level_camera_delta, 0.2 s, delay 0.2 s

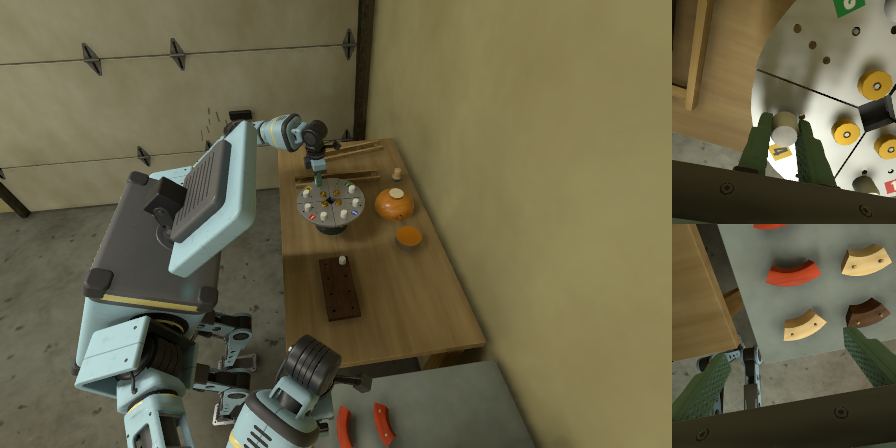R -37 744 184, 1 100 0, 15 0 -99, 110. L -72 819 961, 1 100 0, 27 0 -96, 23. Base. Camera 1769, 0 74 67, 100 0 0

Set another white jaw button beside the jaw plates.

R500500500 L500511500500500500478 B500500500
